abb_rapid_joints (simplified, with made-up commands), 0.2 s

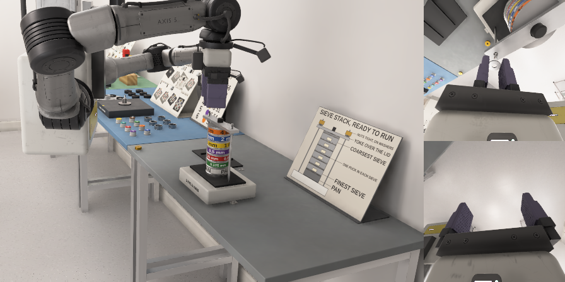R joints -1 122 18 100 125 -98 18, 386 -471 483, 0 0 -100, 0 -100 0, 94. L joints 93 53 -80 112 97 -101 34, 475 257 300, 0 0 -100, -43 -90 0, 21. Torso joints 350. Base. Camera 245 -1536 721, 13 95 -30, 99 -12 5
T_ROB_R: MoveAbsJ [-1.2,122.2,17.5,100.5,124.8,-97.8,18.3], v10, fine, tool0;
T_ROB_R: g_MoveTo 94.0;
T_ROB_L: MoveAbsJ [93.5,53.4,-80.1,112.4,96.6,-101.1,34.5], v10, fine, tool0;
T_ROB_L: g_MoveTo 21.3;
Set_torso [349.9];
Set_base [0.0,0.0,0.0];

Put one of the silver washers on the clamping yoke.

T_ROB_R: MoveAbsJ [-1.2,122.2,17.6,100.4,124.9,-97.8,18.3], v10, fine, tool0;
T_ROB_L: MoveAbsJ [94.1,53.1,-80.8,112.6,97.1,-100.6,35.2], v20, fine, tool0;
T_ROB_L: g_MoveTo 11.6;
